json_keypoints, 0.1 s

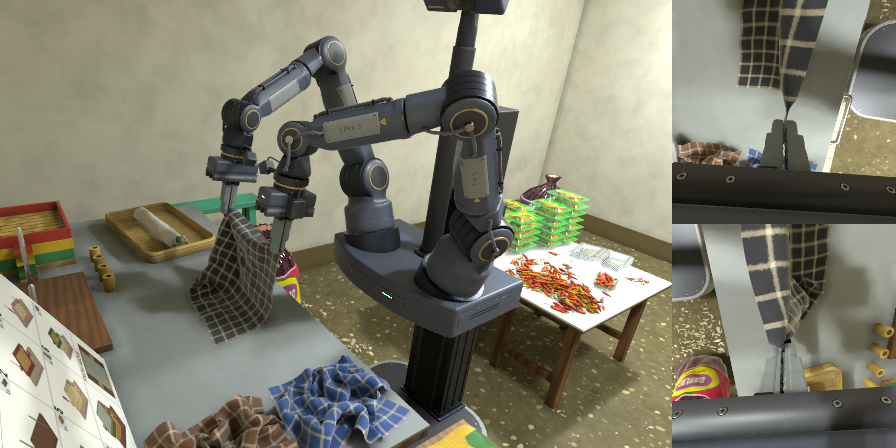R 463 -233 963, 18 0 -98, 98 1 18, 2. L 462 9 964, 19 0 -98, -98 -1 -19, 2. Base. Camera 904 759 1390, -57 -72 -39, -80 59 7
{"right": {"points": [441.5, -233.6, 1080.8, 452.5, -233.4, 960.8, 474.0, -233.2, 964.8]}, "left": {"points": [439.5, 9.3, 1082.3, 451.2, 9.3, 962.4, 472.8, 9.5, 966.5]}, "base": [0.0, 0.0, 0.000]}

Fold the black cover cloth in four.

{"right": {"points": [420.4, -233.5, 1060.1, 428.5, -232.9, 939.9, 451.1, -232.7, 943.6]}, "left": {"points": [419.7, 9.2, 1061.1, 428.3, 9.2, 941.0, 449.2, 9.3, 944.3]}, "base": [0.1, -0.1, 0.000]}
